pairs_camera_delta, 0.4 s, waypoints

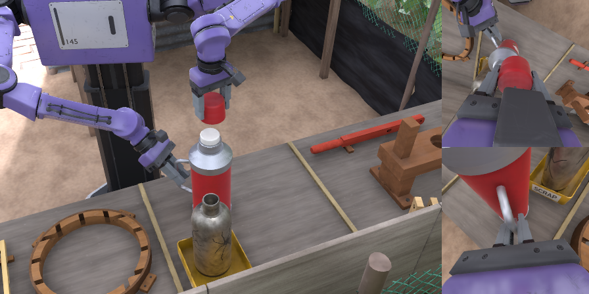R -107 84 1385, 68 70 23, -41 62 -67, 15. L -21 -97 1251, 1 73 68, 83 -38 40, 64. Camera 1110, -1 -73 -68

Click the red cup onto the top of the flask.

R: position x=+0 y=+0 z=+0 rotation rx=+0.0 ry=-0.1 rz=+0.0 grip=-15 | L: position x=-6 y=+26 z=-38 rotation rx=-0.5 ry=-0.1 rz=+0.1 grip=-10
